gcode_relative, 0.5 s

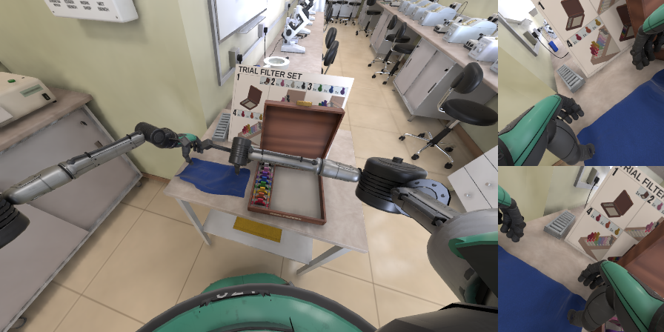R 530 -33 44, 6 10 -99, 93 -35 2, 54, tips 15 12 124, 21 82 125, 4 81 125, -12 81 122, -28 83 109. L 602 144 40, -4 -9 -100, -89 46 -1, 54, tips 15 -12 124, 21 -80 125, 4 -81 125, -13 -81 122, -28 -83 109. Base. Head -7 46. Camera 111 -10 546, 63 -9 -77, -13 -99 1

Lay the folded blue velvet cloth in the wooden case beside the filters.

T1 G91 G1 X11.8 Y13.5 Z15.9 A0.3 B-0.2 C17.5 S54.6
T2 G91 G1 X-34.0 Y-6.9 Z17.7 A0.7 B-1.3 C-15.1 S54.9
